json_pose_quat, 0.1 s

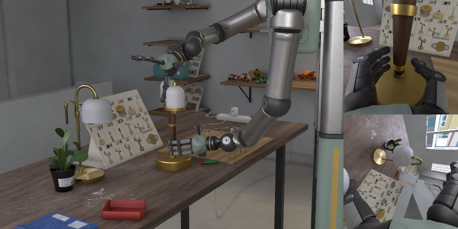R 593 62 374, 71 48 -51, 42 29 86, 126, tips 0 -103 125, 23 101 130, 0 101 130, -23 101 130. L 505 -47 89, 97 -20 -12, -21 -98 0, 47, tips 0 33 145, 23 -32 147, 0 -32 147, -23 -32 146. Base. Camera 194 1964 653, 15 -97 -21, -99 -15 -2
{"right": {"position": [0.593, 0.062, 0.374], "rotation": [0.233, 0.404, 0.770, 0.435], "gripper": 0.126, "thumb": [0.000, -0.103, 0.125], "index": [0.023, 0.101, 0.130], "middle": [0.000, 0.101, 0.130], "ring": [-0.023, 0.101, 0.130]}, "left": {"position": [0.505, -0.047, 0.089], "rotation": [0.067, 0.745, -0.079, 0.659], "gripper": 0.047, "thumb": [0.000, 0.033, 0.145], "index": [0.023, -0.032, 0.147], "middle": [0.000, -0.032, 0.147], "ring": [-0.023, -0.032, 0.146]}, "base": [0.000, 0.000, 0.000]}

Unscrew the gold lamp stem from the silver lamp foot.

{"right": {"position": [0.579, 0.066, 0.374], "rotation": [0.227, 0.395, 0.775, 0.438], "thumb": [0.000, -0.102, 0.125], "index": [0.023, 0.101, 0.129], "middle": [0.000, 0.101, 0.129], "ring": [-0.023, 0.101, 0.129]}, "left": {"middle": [0.000, -0.031, 0.147]}}
